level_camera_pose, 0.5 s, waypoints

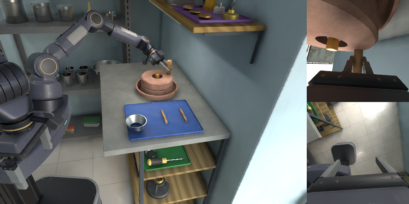R -276 422 342, 0 100 0, -5 0 -100, 110. L 110 525 1132, 72 52 -46, 54 0 84, 26. Camera 653, 2 56 83, 100 -3 0
R431606335500600500495500400110 L527631533572552454554500584026

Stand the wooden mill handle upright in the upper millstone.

L527632533572552454554500584044
